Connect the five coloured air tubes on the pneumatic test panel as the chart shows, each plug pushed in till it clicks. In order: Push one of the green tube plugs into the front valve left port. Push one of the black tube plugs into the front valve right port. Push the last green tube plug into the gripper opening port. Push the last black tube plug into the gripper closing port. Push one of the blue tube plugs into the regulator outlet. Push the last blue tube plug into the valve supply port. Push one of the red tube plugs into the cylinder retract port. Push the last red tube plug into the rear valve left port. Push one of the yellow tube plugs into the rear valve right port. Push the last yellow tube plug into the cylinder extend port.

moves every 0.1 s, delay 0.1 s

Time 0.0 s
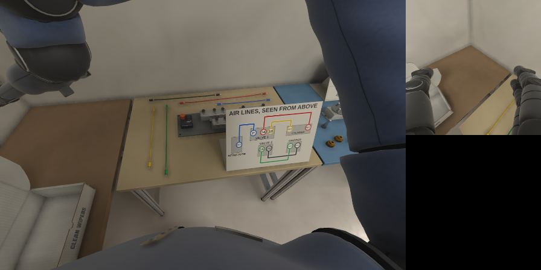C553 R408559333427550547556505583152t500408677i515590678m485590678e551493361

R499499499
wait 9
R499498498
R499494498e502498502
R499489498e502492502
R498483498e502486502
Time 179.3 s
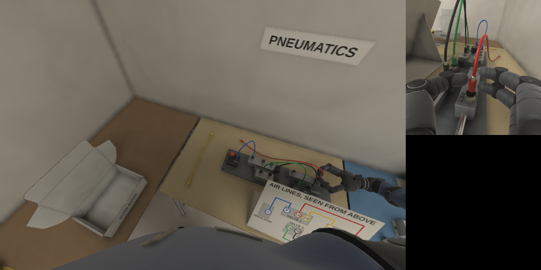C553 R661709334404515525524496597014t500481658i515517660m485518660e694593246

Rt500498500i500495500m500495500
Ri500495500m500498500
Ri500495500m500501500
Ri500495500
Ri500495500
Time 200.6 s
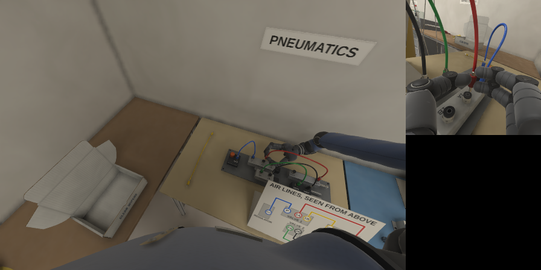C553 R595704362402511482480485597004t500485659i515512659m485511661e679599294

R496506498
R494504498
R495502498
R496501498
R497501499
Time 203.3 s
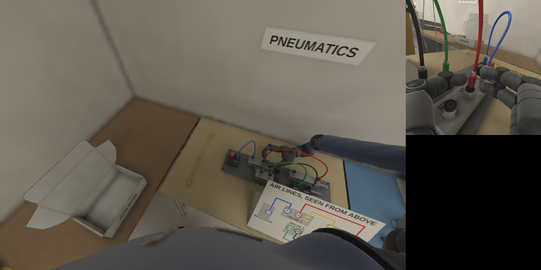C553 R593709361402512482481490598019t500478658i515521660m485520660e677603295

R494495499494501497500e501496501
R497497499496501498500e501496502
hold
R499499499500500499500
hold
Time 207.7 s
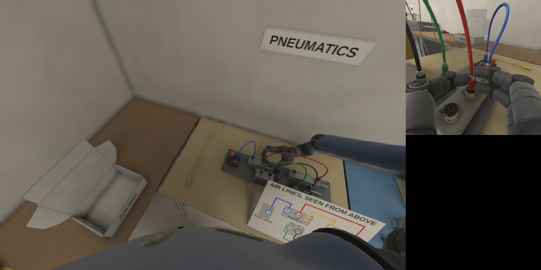C553 R593710361403514482482496598004t500483658i515508660m485512659e677601295

Rt500503498i500501497m500501498
Rt500491500i500511498m500513500
Rt500486500i500516499m500513500
Rt500485501i500520500m500515501
Rt500492500i500514501m500508501
Rt500498500i500506501
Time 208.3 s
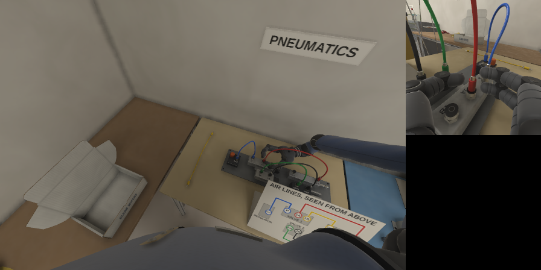C553 R593710361403514482482496598035t500469659i515527660m485527660e677602295

hold
hold
hold
R505496501
R516492503500501499500
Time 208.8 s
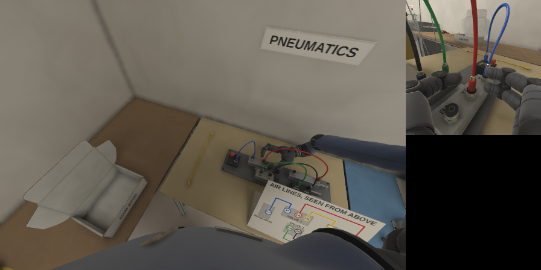C553 R593710361403514482482496598038t500469658i515530660m485529660e677601295

R525487508500504495500
R527484513499508489500
R524481517499511484500
R519481521499512480500
R511481524499512477500
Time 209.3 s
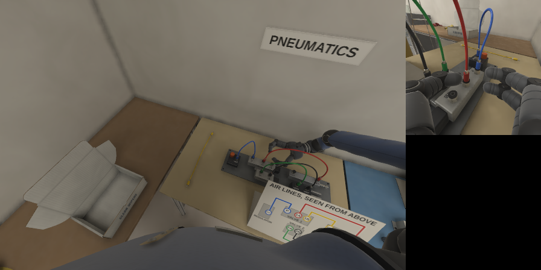C553 R605704368405531493493500600038t500469658i515529660m485529660e686591283

R501481528499511476500
R492483530499509475500
R485485531499507475500
R480486530499504475500
R474489527500501475500e489491533
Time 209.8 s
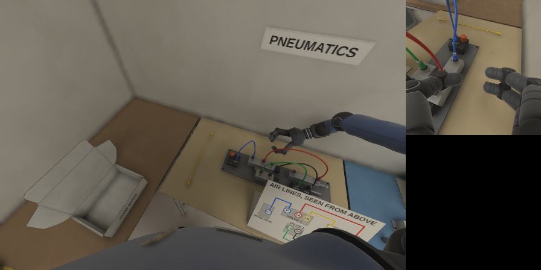C553 R604697384426567506509501600038t500469658i515529660m485529660e689582284

R467491526501497476500e482494545
R461494525501492476500e473498557
R456497523500489477500e464500566
R451499523501486477500e456500571
R450501522501484478500e449500572
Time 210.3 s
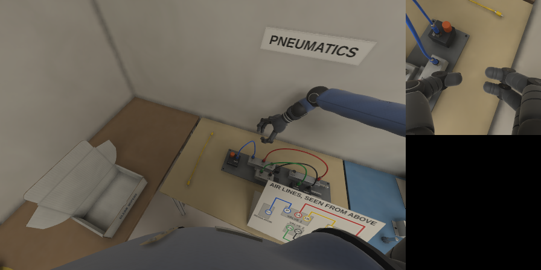C553 R587695397459591502498497600038t500469658i515529660m485529660e674580311

R449503520502483480500e445499569
R449505519502482482500e442498564
R449507519503480485500e440498559
R448509519503479487500
R448511518504478489500
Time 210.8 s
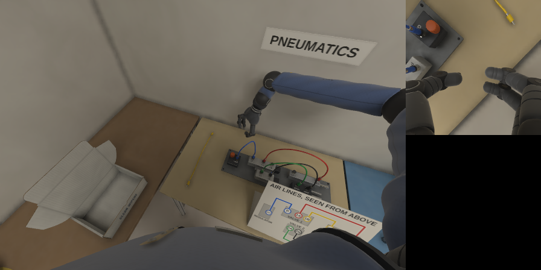C553 R563698408488599499465497594038t500469658i515529660m485529660e646579342

R447513517504476491500
R449514517505476493500
R448514517505476494500e446503529
R449514517505475495500e445502527
R450515516504476495500e445505523
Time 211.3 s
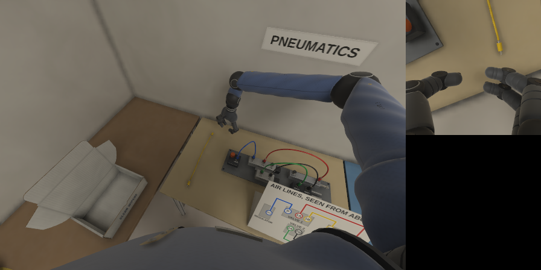C553 R538706418501600504429498570038t500469658i515529660m485529660e618581358

R453517515504477495500e447507519
R462520510504482496500e457509513
R477526503503490498500e473515505
R490524498502496499500e486516500
R498513497e494511499
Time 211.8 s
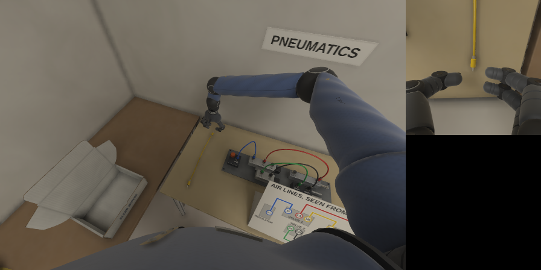C553 R521715423505599509411501546038t500469658i515529660m485529660e601584364

Re499504499
hold
hold
R498508497500501500500t500506500i500495500m500495500
R499517495500502500500
